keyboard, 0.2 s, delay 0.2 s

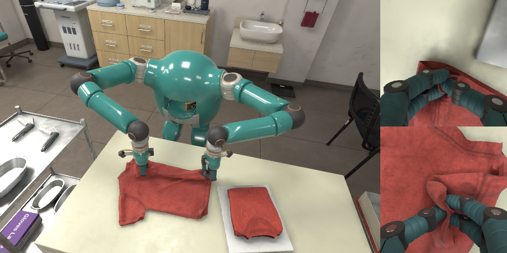R -152 750 592, -1 100 7, -18 -7 98, 0, tips 0 -4 142, 12 8 145, -12 7 144. L 116 751 580, -2 100 5, 28 5 -96, 0, tips 0 5 141, 12 -1 143, -12 -6 144. Base. Camera 1545, 3 64 76, 100 -5 0

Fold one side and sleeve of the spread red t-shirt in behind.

R> f1 s2 i7 j1 L> f1 s2 i5 j1
